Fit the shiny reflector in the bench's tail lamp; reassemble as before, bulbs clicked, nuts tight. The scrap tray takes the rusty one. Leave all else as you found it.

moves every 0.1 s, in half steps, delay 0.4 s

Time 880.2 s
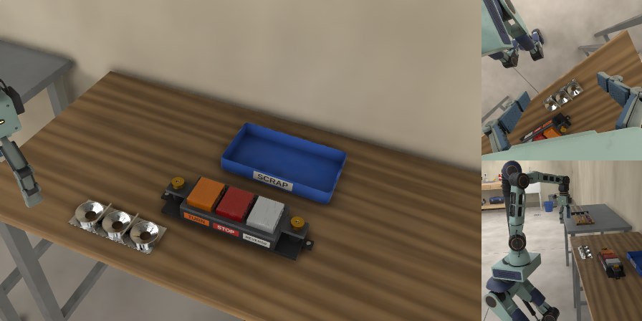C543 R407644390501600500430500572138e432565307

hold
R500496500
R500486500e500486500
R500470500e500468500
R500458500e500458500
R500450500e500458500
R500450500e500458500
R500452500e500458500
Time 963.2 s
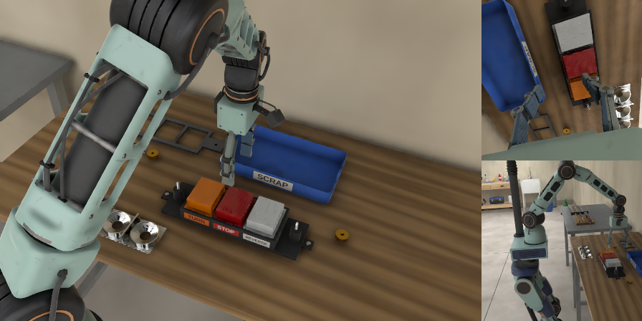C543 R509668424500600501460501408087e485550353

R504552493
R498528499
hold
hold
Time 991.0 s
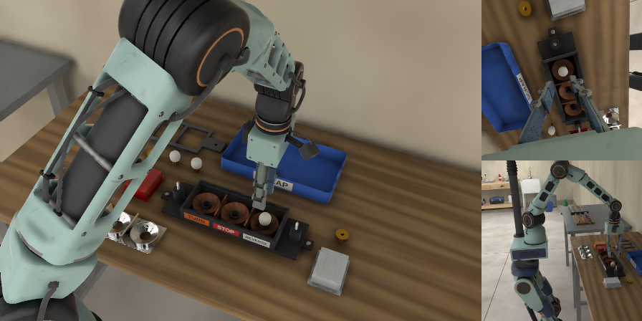C543 R520676409499600501461500408038e492553348

hold
hold
R502498499
R505500497500500500463
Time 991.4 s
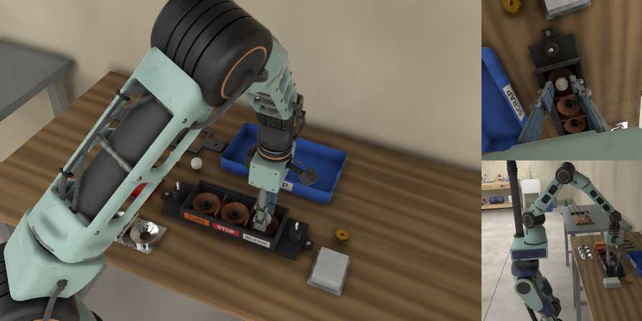C543 R520686409500600500461500408038e495556351

hold
hold
hold
hold
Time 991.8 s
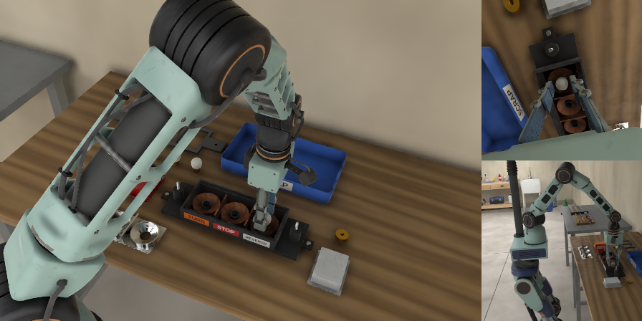C543 R520686409500600500461500408038e494556351

hold
R500498500
R500488500
R500476500
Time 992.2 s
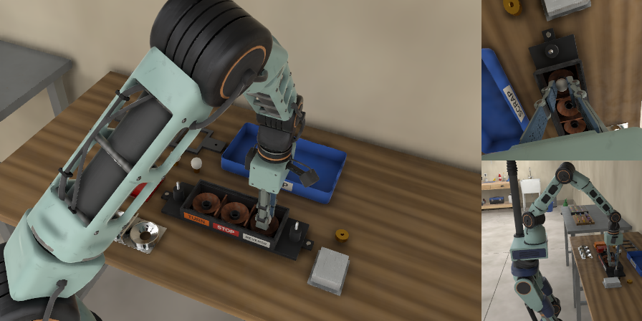C543 R521686408500600500461500408024e495556351

R500456500
R500446500
R499438496
R496428486
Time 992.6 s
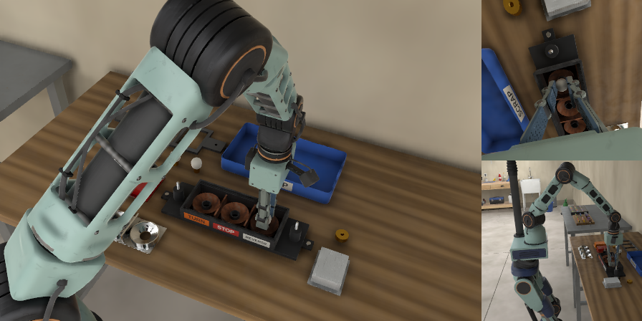C543 R521686408500600500461500408023e494555350

R483444460
R470474431
R461494412
R458504407
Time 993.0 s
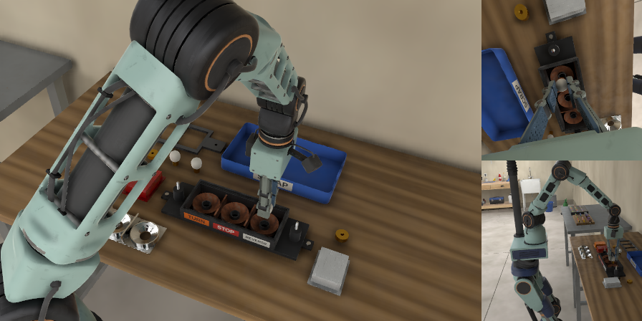C543 R521675408500600500461501408023e490551346

R470530433
R482558461
R494584486
R497592497
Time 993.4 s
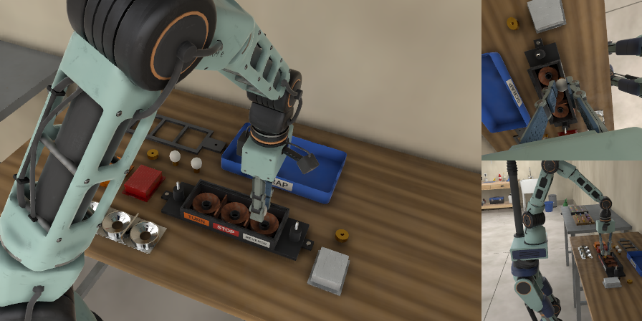C543 R514667393500600501461501408023e477540334

R498570499
R498540499
R498516499
hold
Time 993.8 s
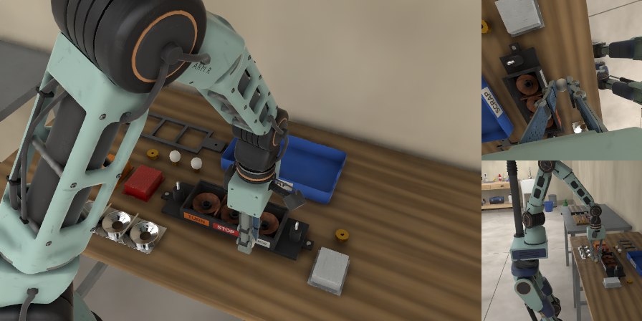C543 R511681385499600500461500408023e485545338

hold
R502502501500500500514
hold
hold
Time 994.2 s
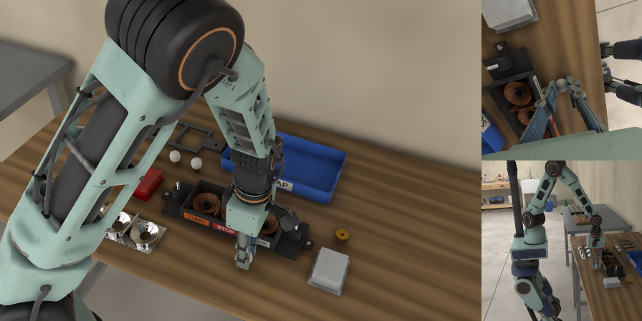C543 R510689385500600500461500408023e487547341

hold
R500484500
R500458500
R501430504500506500500
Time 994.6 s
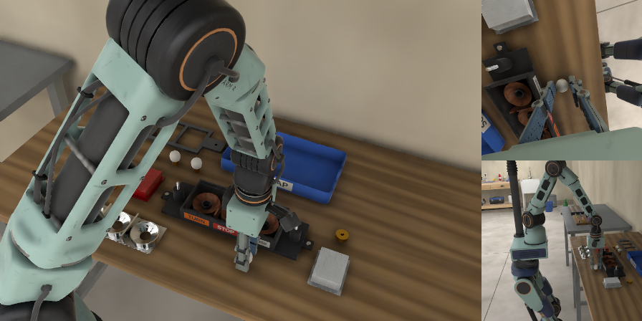C543 R511689385500600500461500408037e487547341

R499410510500514500500
R495418524500536500540
R492444543499566502540
R488474561498590501540
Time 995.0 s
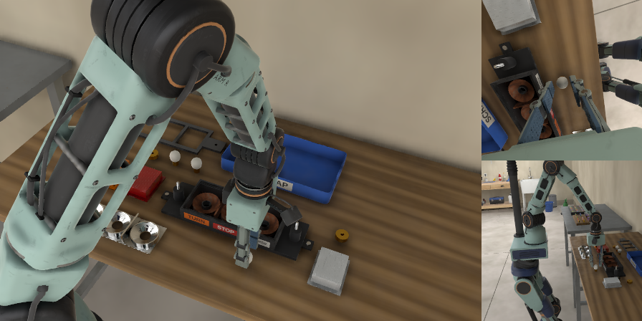C543 R511681386500600500459500409038e482543337

R486492571498602501540
R483500572499604502500e506514545
R486502571499608502500
R487512567500602500500
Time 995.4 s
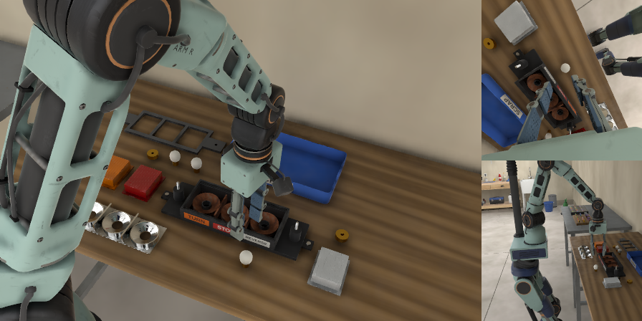C543 R509668394500600500424500435059e474540339

R487528561500590500500
R489552545500568500500
R495578524502536501500
R498582508502514499500
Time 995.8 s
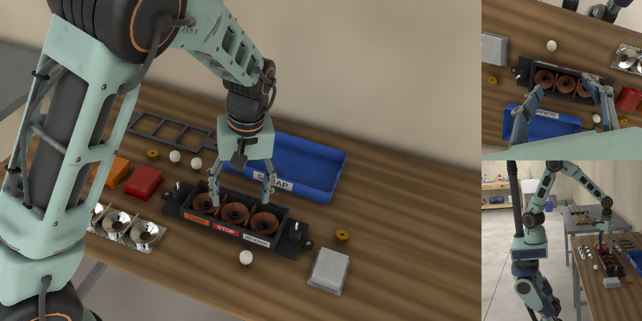C543 R506669409500600499400500507086e475543350

R500560500
R498534499
hold
hold
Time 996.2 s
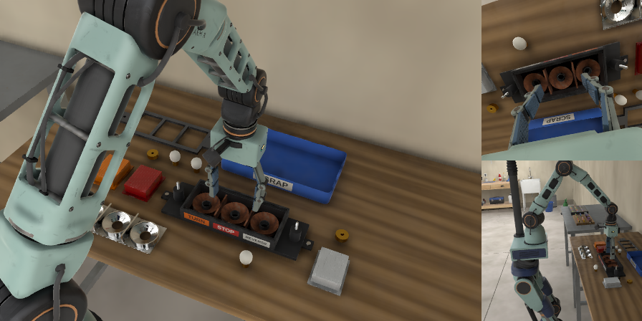C543 R504683416500600500408500539086e478550361

hold
hold
R502500499500502500500
R502500499500502500460
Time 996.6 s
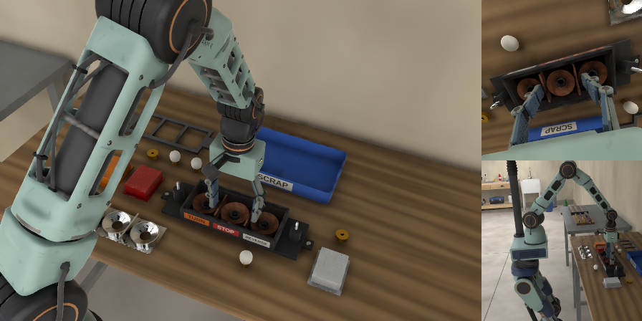C543 R504687416500600500408500539086e480552363

R502500499500500500460
R500500500500500500460
R500500500500500500460
R500500500500500500490
R500500500500500500490
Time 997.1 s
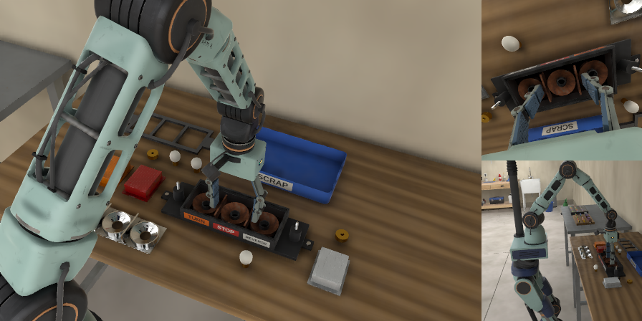C543 R504687416500600500408500540086e480552363

R500498500500500500490
R500480500
R500458500
R500438500
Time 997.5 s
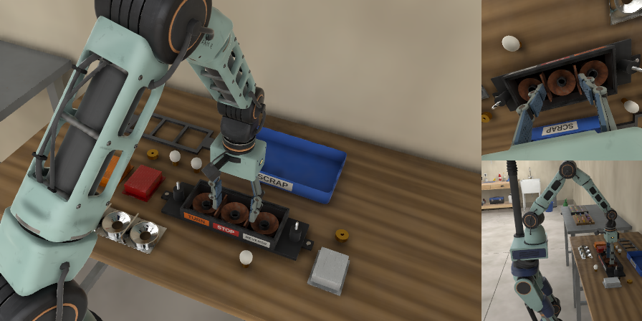C543 R504687415500600500408500539073e480552363

R503426503
R512426516
R523434534
R544460565
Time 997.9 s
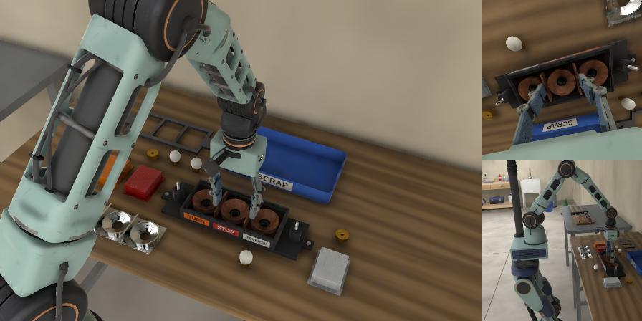C543 R504681415500600500408500540073e477548359

R562486589500502500500
R572500602
R574502605502502501500e553580568
R576500605502502499500e551592569
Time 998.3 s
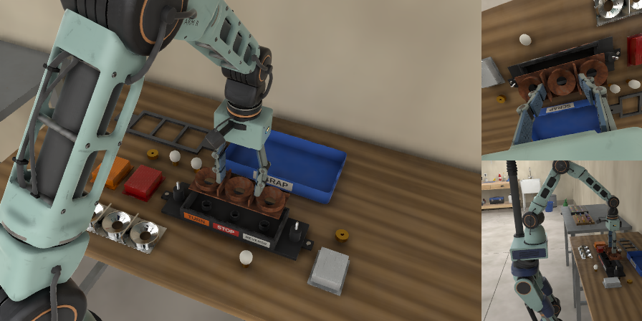C543 R508666421500600500408500540073e476548358

R573506600
R559522584502502499500
R543540560
R525552536
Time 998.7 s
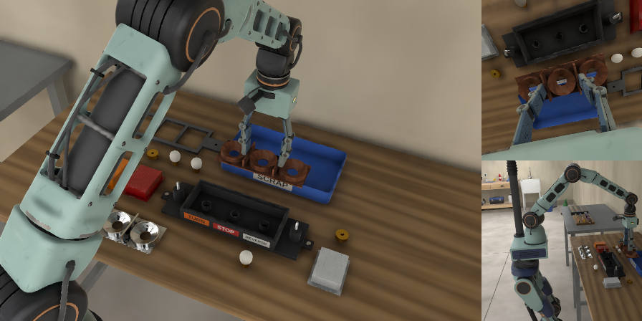C543 R521665440499600499409499541073e485560369

R508550515
R501530502
hold
R501500498
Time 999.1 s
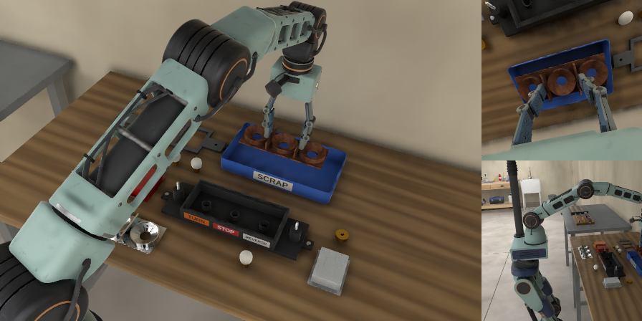C543 R534670457499600499409499542073e492582383

hold
hold
R500518500
R500540500
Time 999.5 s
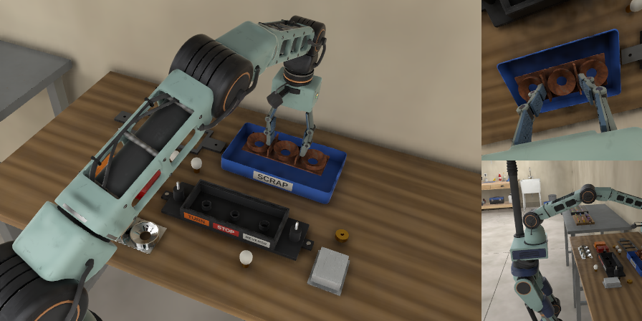C543 R535677459500600500409500542073e493587385

R500552500
R500548500
R500534500
R500520500
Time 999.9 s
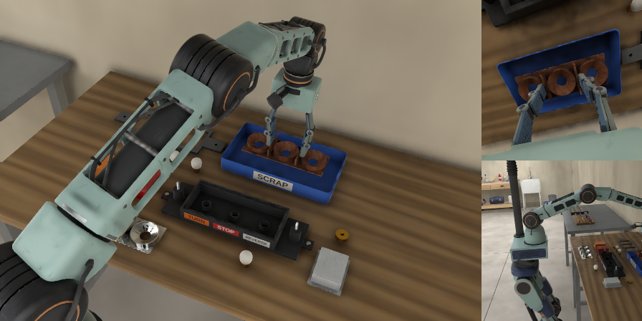C543 R535678459500600500409500542073e493587385

R498510499500500500500
hold
hold
R498510499500500500513
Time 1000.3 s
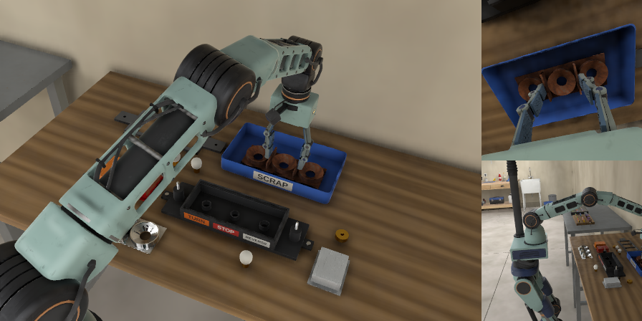C543 R535688459500600500409500542073e494592387

hold
hold
hold
R500484500
R502452501
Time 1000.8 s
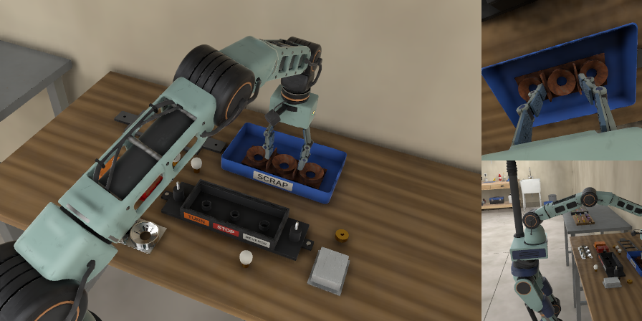C543 R535689459500600500409500542078e494592387

R494420498
R482404491
R456418479
R421454463
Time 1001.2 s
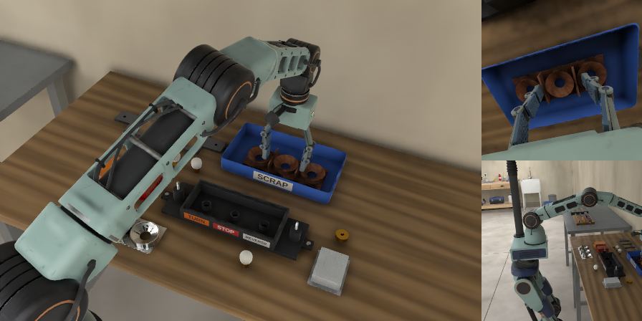C543 R535687459500600500409500542086e493590386

R394480448
R384492441
R381498438499498502500
R381500438
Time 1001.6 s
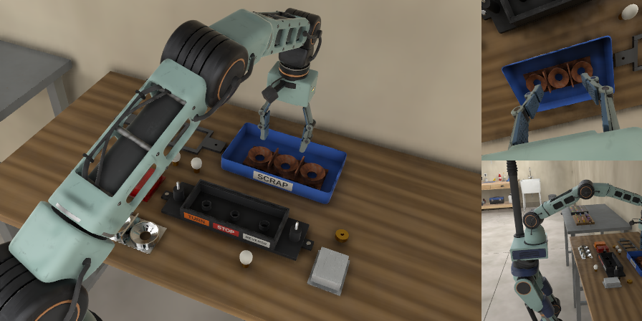C543 R530671457500600500409500542086e490578382

R381500438498498501500
R381500438e450450458
R382500439
R384500439498498501500
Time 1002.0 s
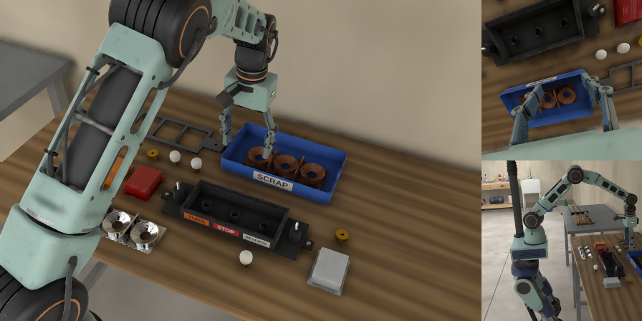C543 R504668443500600501409500541086e475554369

R381500438
R380500440
R384502441
R386504442
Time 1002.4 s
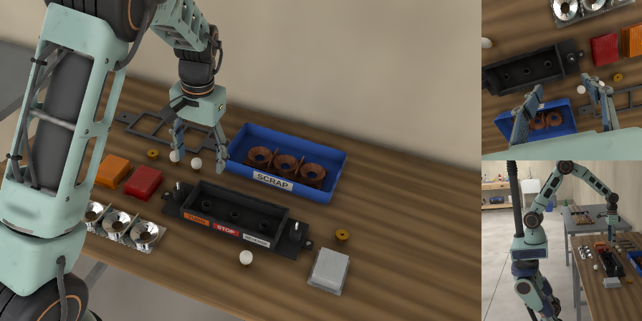C543 R478668430501600501409500541086e463544360

R402524449498498501500
R433554466
R464574481
R484572491
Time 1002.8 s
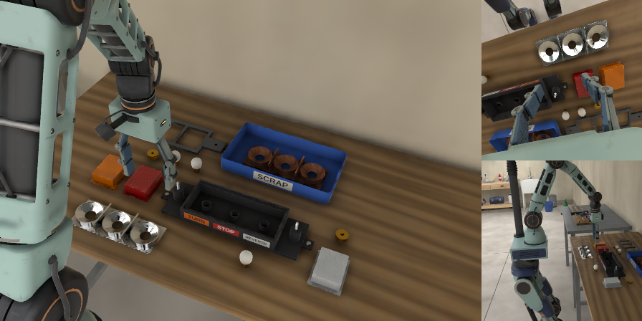C543 R452669417501600501408501540086e451538352

R494550498
R500522500
hold
hold
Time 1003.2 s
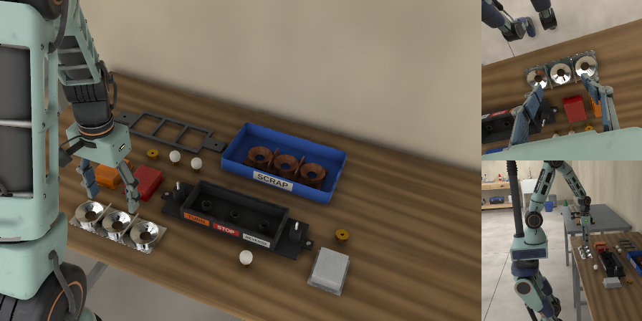C543 R440679410501600500408501539086e449540357

R500500500
R502506499
R505516497
R503522497
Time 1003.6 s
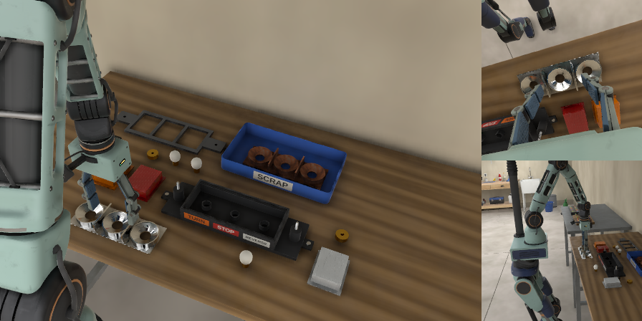C543 R440685410500600500408500539086e450543362

R501522498
R501516498
hold
hold
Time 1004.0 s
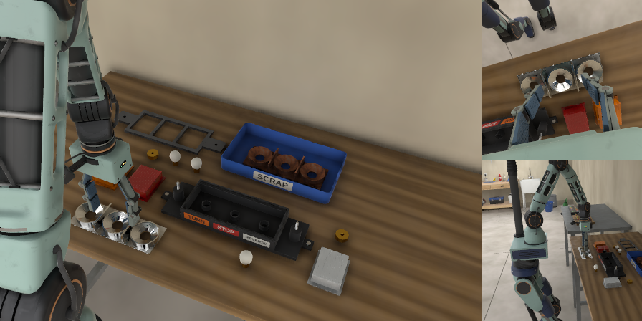C543 R440687410500600500408500539086e450543363

R500500500502500501460
R500500500502500501460
R500500500500500500460
R499500502500500500460
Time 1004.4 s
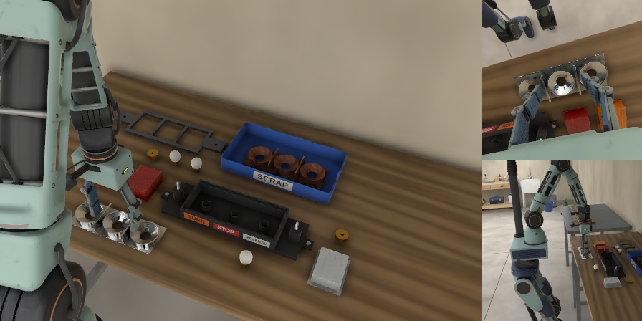C543 R440690409500600500408500539086e450545366

R499500502500500500490
R500500500500500500490
R500500500500500500490
hold
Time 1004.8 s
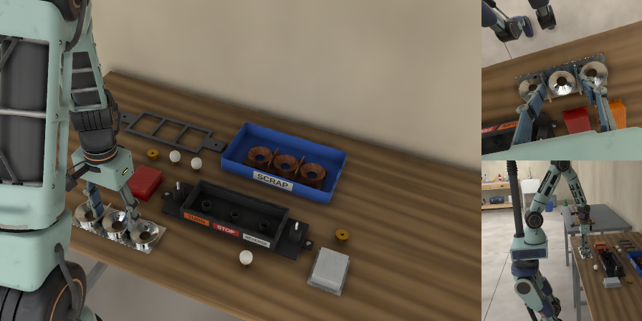C543 R440690409500600501408500539074e450545366

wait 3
R502464501
R502426501
R508398500
R520392504
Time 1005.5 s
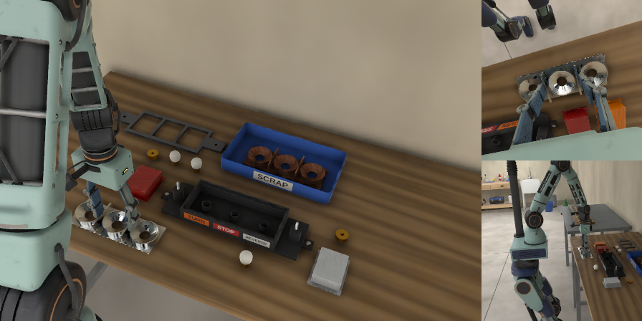C543 R440690410500600501408500539073e450545366

R554420507
R591458510
R621486512
R636496512
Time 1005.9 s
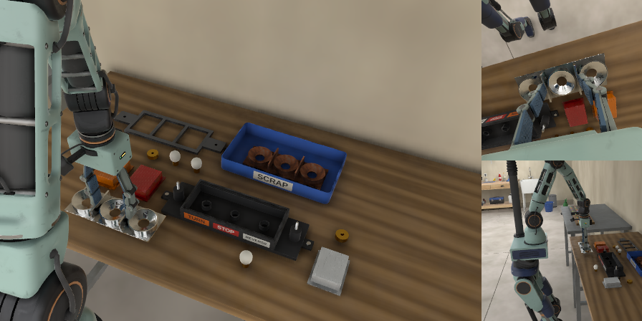C543 R441674410500600501408500539073e449537350

R638502511
R640502512
R640502514
R632506513
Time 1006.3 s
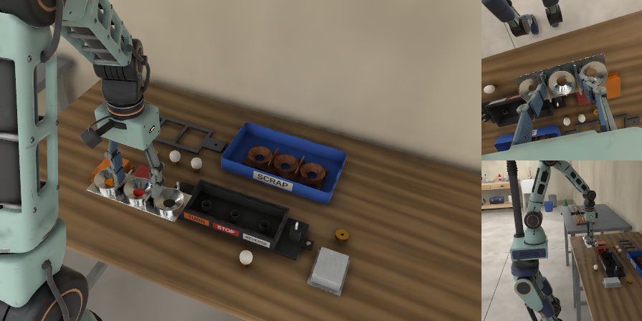C543 R462665412499600500408499539073e455537347

R604530509e561530526
R569554506
R532562503
R508556502
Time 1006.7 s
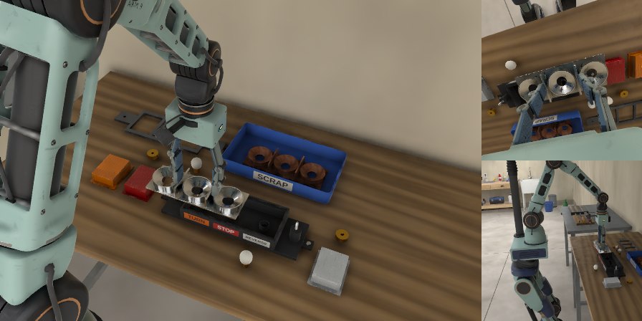C543 R492665414499600500408499539073e467542352

R496534501
hold
hold
R500498500
